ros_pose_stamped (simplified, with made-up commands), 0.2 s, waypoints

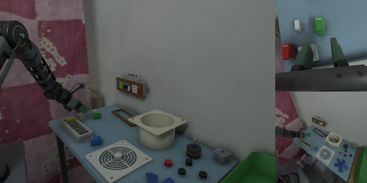R 473 351 877, 73 3 -68, 4 -100 0, 39. Base. Camera 207 -607 1242, 52 81 -27, 84 -54 -1
pose: {position: {x: 0.4734, y: 0.3510, z: 0.8767}, orientation: {x: -0.916, y: -0.019, z: -0.401, w: 0.007}}
gripper: {position: 0.0393}
base: {forward: 0.0000, left: 0.0000, turn_left: 0.000}

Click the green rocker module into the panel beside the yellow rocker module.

pose: {position: {x: 0.5457, y: 0.3541, z: 0.8743}, orientation: {x: -0.911, y: 0.001, z: -0.413, w: -0.001}}
